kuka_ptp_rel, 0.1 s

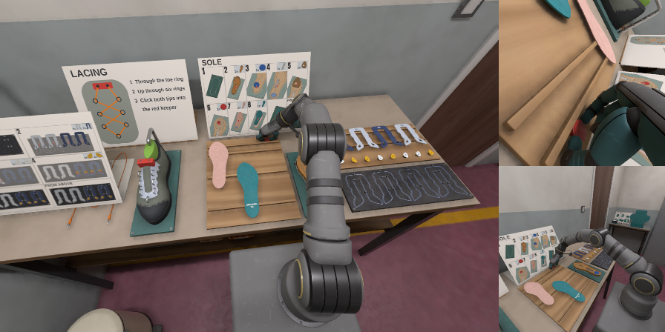R joints 8 58 -5 61 -132 -66 53, 605 9 7, 21 0 -98, 0 100 0, 9, tips 14 24 91, 15 55 91, 5 36 62. Torso joints 503. Base. Camera 12 150 647, 59 -7 -80, -12 -99 0

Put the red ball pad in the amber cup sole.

GRIP(7.8)
SET_thumb({thumb_x 0.0, thumb_y 1.1, thumb_z -0.4})
SET_index({index_x 0.2, index_y -0.4, index_z -1.5})
SET_middle({middle_x 0.0, middle_y -0.5, middle_z -2.2})
